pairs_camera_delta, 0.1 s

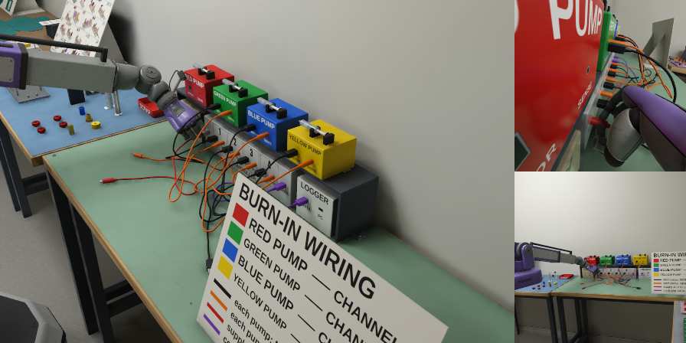R -154 -104 1508, 47 63 61, 50 38 -78, 0, tips 15 37 105, 19 57 103, 7 32 70, -8 29 64, -17 31 56. Base. Camera 1530, -1 -86 -51

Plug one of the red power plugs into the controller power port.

position x=-1 y=+0 z=-1 rotation rx=-2.4 ry=-2.0 rz=-2.4 thumb thumb_x=+4 thumb_y=+18 thumb_z=-13 index index_x=+4 index_y=-16 index_z=-12 middle middle_x=+0 middle_y=+0 middle_z=+0 ring ring_x=+0 ring_y=+0 ring_z=-1 little little_x=+0 little_y=+0 little_z=+1 | base forward=+0 left=+0 turn_left=+0.0
